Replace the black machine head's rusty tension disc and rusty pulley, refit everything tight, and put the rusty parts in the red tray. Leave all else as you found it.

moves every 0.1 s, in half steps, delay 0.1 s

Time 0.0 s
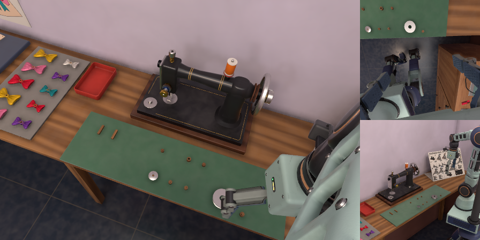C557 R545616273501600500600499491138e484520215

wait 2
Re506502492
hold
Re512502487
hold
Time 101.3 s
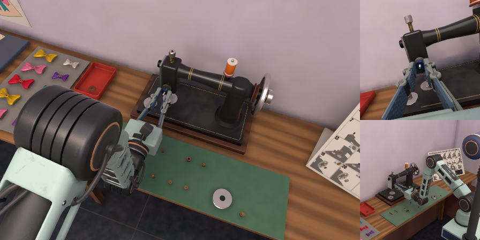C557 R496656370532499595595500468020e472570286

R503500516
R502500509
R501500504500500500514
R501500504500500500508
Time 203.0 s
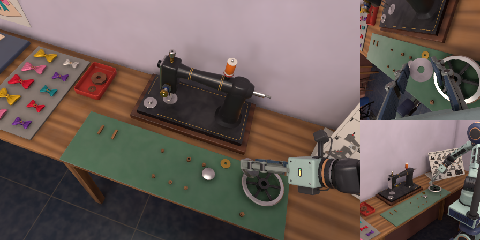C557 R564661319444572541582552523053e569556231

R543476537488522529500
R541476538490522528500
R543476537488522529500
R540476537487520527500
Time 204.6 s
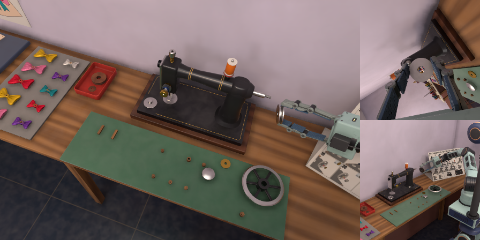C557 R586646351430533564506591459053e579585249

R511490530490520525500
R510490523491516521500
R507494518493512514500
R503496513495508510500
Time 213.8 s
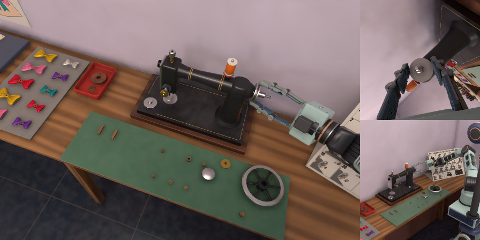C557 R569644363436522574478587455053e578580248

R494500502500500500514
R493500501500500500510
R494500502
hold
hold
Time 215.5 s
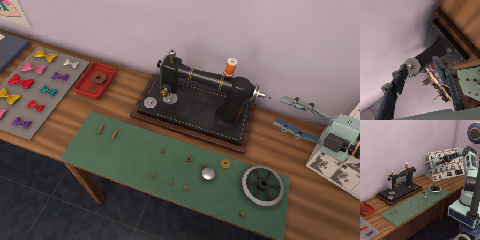C557 R584648348433534566508592461063e579580245

R496516461509482468500
R496516461508482469500
R494516463508482469500
R495516464508482469503
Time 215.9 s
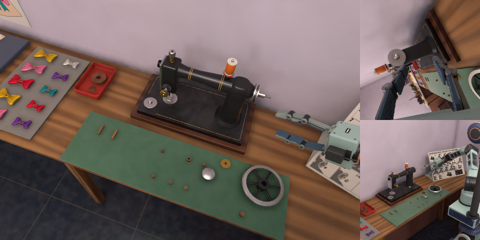C557 R582652339434546559535589470063e578574241

R495516464508480469500
R495516467508482469508
R492518470508482469500
R491518471508482467511
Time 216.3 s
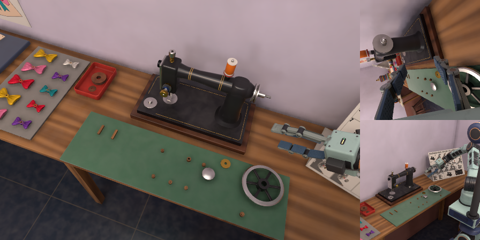C557 R581655332438558554558579482073e575567238

R490518474508482467500
R489518475508482469514
R490520477508482469500
R490520477508482469515
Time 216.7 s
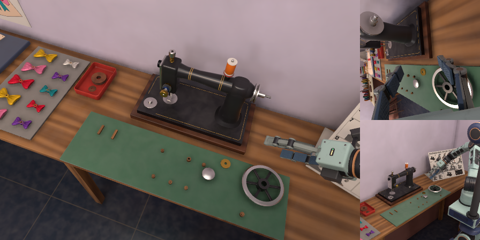C557 R579659326447568550578563496092e571560234

R489520478508482469500
R489520478508482469514
R490518477508482469500
R490518477508482467514
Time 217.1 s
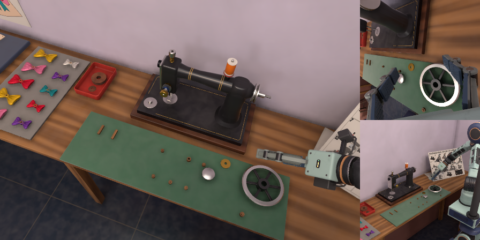C557 R576664321458577548590542512112e567554231

R489520478509482468500
R489520478508482469514
R490520477506482471500
R492522478508484472509
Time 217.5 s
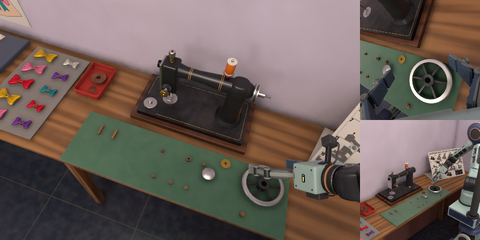C557 R574668316470583548595518526131e564549226

R493522482506488476500
R494520487505490482500
R496518493502494490500
R499516496500496494500
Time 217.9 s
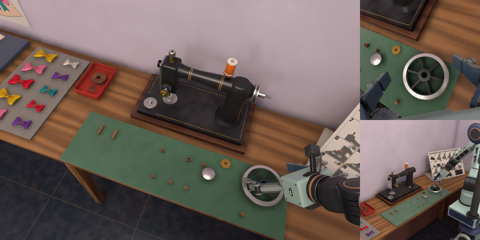C557 R572673313480584550593501536137e564549223

hold
R500502500
hold
hold
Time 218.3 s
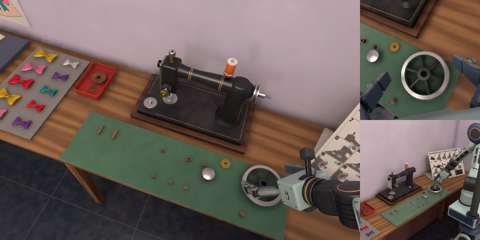C557 R572674313480585549593500537137e564549224

R500506500
R502512499
R503520500
R501524502
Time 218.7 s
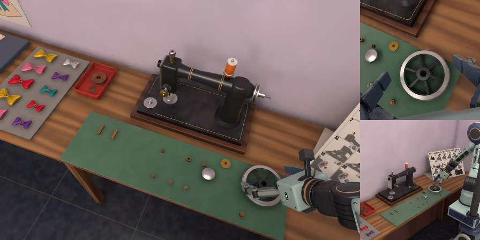C557 R573677313480585549593500537137e566551224

R500530500
R502532499500502500500
R502528499
R500522500
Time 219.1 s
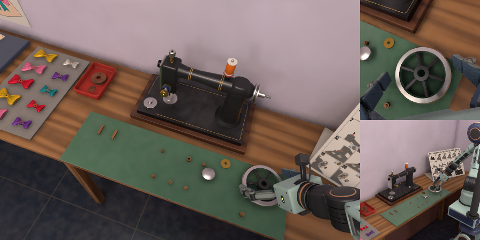C557 R573683313480585549593500536137e570556225

R500514500
R500508500
R500504500
hold
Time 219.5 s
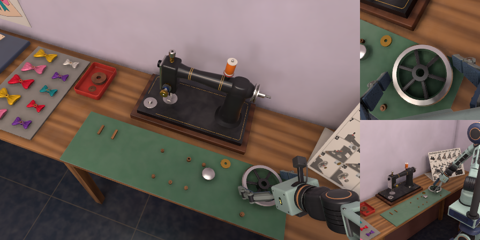C557 R573686313481585549593500536137e571557225

hold
R500500500500500500460
R500500500500500500460
R500500500500500500460
R500500500500500500460
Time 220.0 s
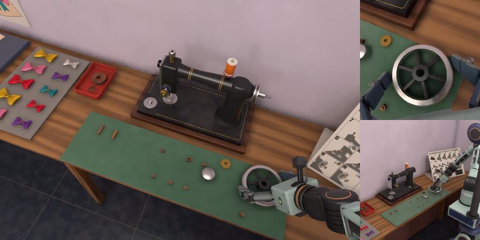C557 R573686313481585549593500536126e571557225

R500500500500500500490
R500500500500500500490
R500500500500500500490
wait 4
R500488500
R501474502
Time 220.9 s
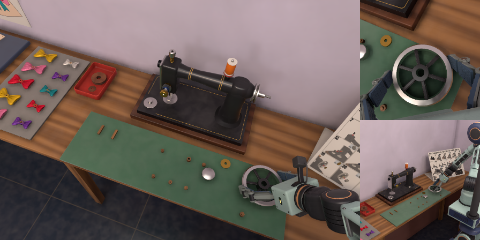C557 R573686313480585549593501536126e571557225

R502460506498504504500
R504450507496506511500
R506452513495510518500
R510454518494514524500
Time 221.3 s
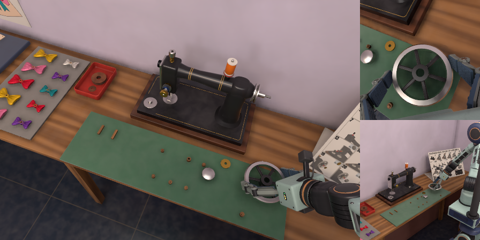C557 R574677314477585548594507533126e567552226

R510462521492516528500
R511468522491518529500
R513470524492518531500
R513470524492518531500
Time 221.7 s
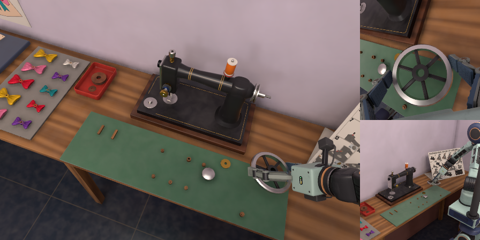C557 R576670319465581547594530519126e568554231

R514470522491520529500
R510468523491518529500
R511468522491518529500
R513470524492518531500
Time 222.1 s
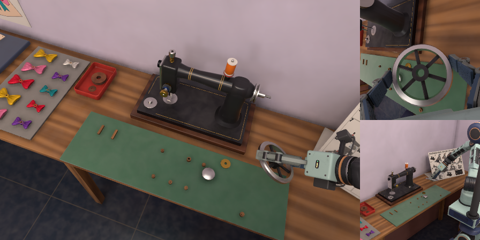C557 R579663324453575547586552503126e570558235

R513470524492518531500
R511472522491518532500
R511470525491520532500
R509474529491518529500
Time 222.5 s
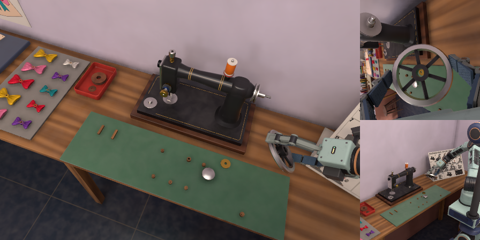C557 R581657329443565549570571488126e573565239

R506476532491518529500
R505478536492520531500
R504482539492520531500
R503484540492518531500
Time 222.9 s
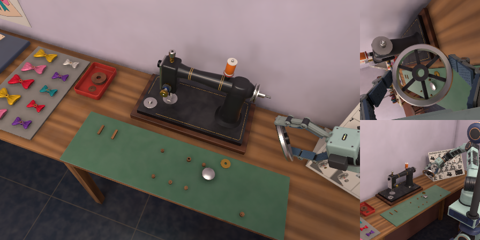C557 R583653336436555554549583473126e576572243

R503484540491518532500
R503484540492518531500
R501484541492518531500
R503482543491520532500
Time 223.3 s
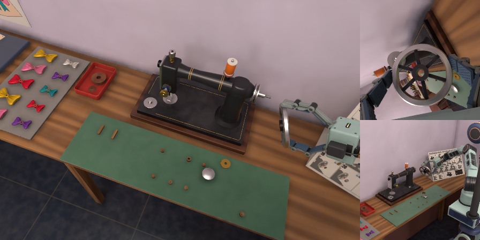C557 R584650346432543560523590462126e578579247

R503482543491518529500
R503484540491518529500
R503486534492518528500
R502488530494514524500
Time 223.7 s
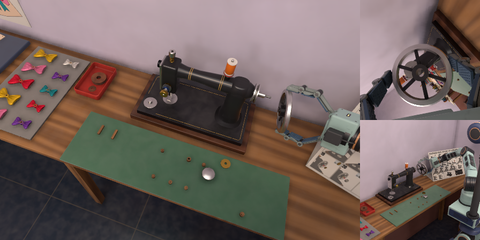C557 R584647355433532567496589454126e579585251

R501490520496510514500
R501494513498506510500
R501492504
hold
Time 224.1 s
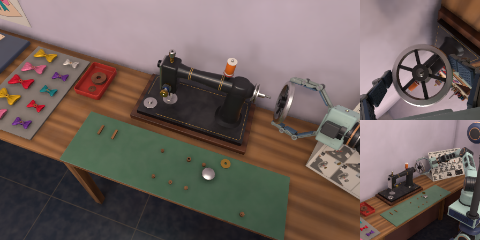C557 R585646359434526571483586453126e579587252

R500496500
hold
R499498498
R493498501
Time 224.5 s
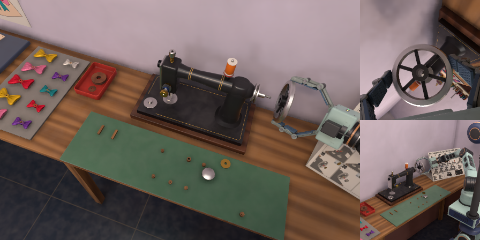C557 R585646359434526571483587453126e579586252

R484496503
R473496508
R467496510
R464496510
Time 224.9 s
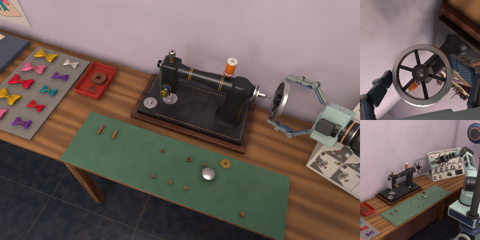C557 R579646361434526571484587453126e578584252

R465496509
R474496507
R484498503498500501500
R491496502
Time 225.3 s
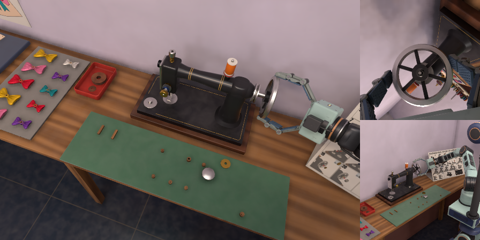C557 R574645363434526571483586453126e577581252

R493498501500500500500
hold
hold
hold
R494498500
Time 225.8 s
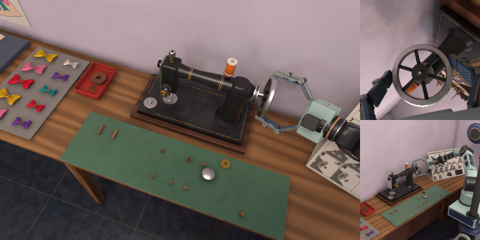C557 R573645364434526571483586453126e577581252

R490498501
R484498503
R481498503
R481498503
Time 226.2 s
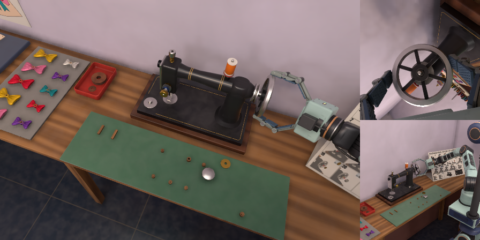C557 R570645364435526571483587453126e576580252

R484498503
R490498501
R494500500500500500515
hold
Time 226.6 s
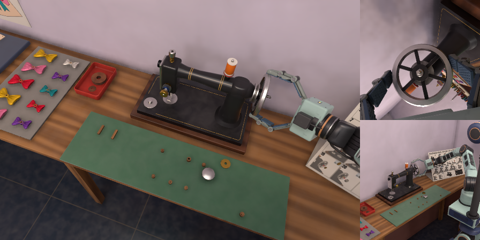C557 R568645365435526571483587453126e576579252

hold
hold
R504502499
R512502495
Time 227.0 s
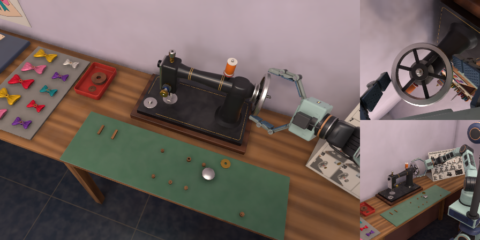C557 R568645365435526571483587453138e576579252

R522502492
R536500487
R547500481500498497500
R547502472503494492500
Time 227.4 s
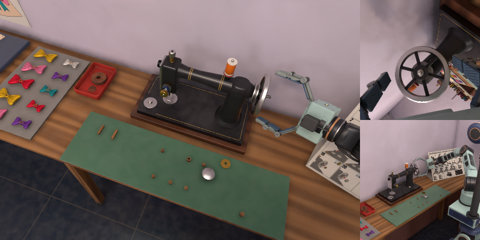C557 R575645362435527571484587453138e577581251

R541506465505492485500
R524508461506488479500
R509508458507484475500
R499510459509482471500
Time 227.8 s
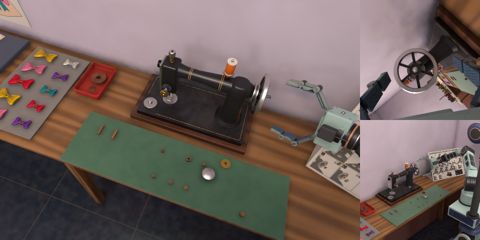C557 R581647353433533566501590456138e578581249

R496510456509480468500
R495510454509480468500
R495512454509480468500
R496512456509482468500
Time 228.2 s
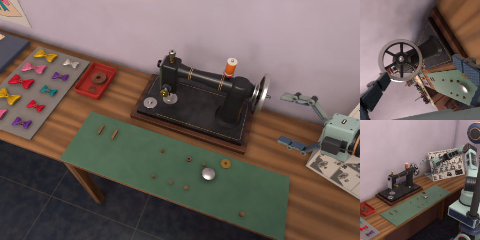C557 R580649343433545559530589466138e576574245

R494510457508482469500
R493510458508480469500
R491514460509480468491
R485516468508482469500
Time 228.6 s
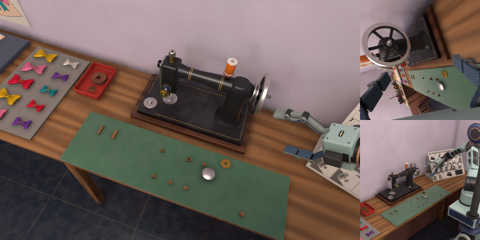C557 R579652334438557554555581478138e573565240

R476520476508482469479
R468524485509480468500
R465526491508480467482
R464526495508480467500
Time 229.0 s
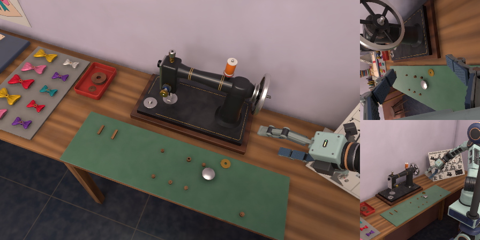C557 R572657330446568550575566492111e569558238

R460528497508482469478
R459528496508482469500
R461528494509482468478
R462528496509482468500
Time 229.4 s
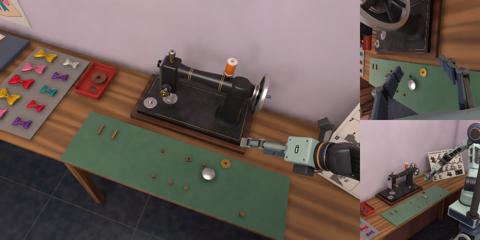C557 R564663330457576548589546508084e564552237

R462528496508480469478
R462526496508480469500
R461528494509482468479
R462530496511482470500
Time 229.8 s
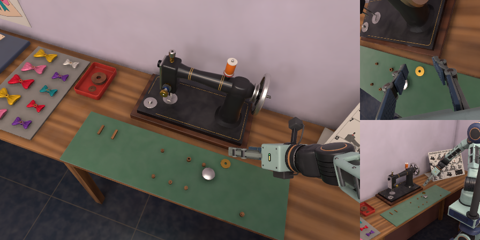C557 R555670329469582548595522524056e561548237

R465530496508484472486
R470528497506486476500
R478524496505488482497
R486520496504494489500
